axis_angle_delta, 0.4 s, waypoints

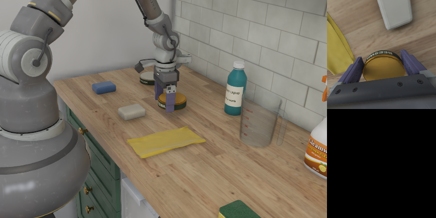R 491 95 59, 0 0 -100, 18 98 0, 93. Camera -113 -864 593, 48 76 -44, 85 -52 3

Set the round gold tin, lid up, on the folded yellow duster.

position: -9.5 -12.0 0.4; rotation: -0.05 0.06 1.00 5.0; gripper: 8.4
